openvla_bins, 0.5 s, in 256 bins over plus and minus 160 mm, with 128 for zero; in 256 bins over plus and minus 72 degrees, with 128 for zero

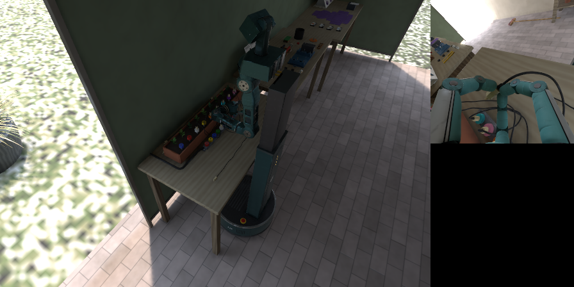R 211 -233 1801, 83 12 55, -21 97 10, 5, tips 0 -20 137, 4 2 135, -8 5 135. Base. Camera 2154, -1 -68 -73

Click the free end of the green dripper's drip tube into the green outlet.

77 141 121 123 123 76 19 128 128 128 128 128 128 128 128 128 128 128 128
